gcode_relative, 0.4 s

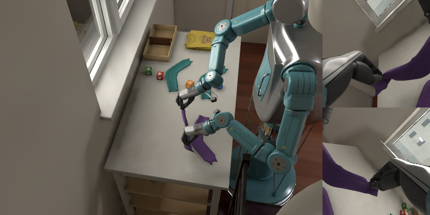R 488 44 143, 26 6 -96, 94 20 27, 0, tips 14 38 126, 21 50 126, 4 49 125. L 444 250 143, 27 5 -96, -94 -20 -27, 0, tips 14 -37 125, 20 -50 125, 4 -48 126. Base. Camera 371 1108 1423, 13 -63 -77, -99 -14 -6

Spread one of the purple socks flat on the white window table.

T1 G91 G1 X-18.2 Y-3.6 Z-40.0 A-0.4 B2.2 C0.4 S0.0
T2 G91 G1 X-18.2 Y-3.5 Z-41.0 A-0.4 B2.9 C0.4 S0.0
